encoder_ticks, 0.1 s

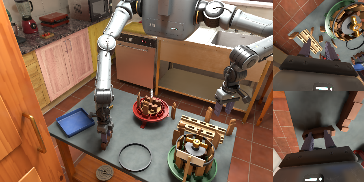R joints 65 1 -118 34 -53 7 28, 552 -115 852, 0 1 -100, -97 -24 0, 37. L joints 45 84 -56 123 -83 -9 -8, 330 420 1101, 0 0 -100, 71 -71 0, 48. Torso joints 774. Base. Camera 1162 419 1731, -71 -40 -58, -49 87 0
2788,2056,708,2434,1439,2130,2364,37,2564,2999,1408,3442,1101,1941,1954,48,774,0,0,2048

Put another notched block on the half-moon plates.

2797,2067,715,2455,1433,2122,2368,1,2565,2999,1408,3442,1101,1941,1955,48,774,0,0,2048
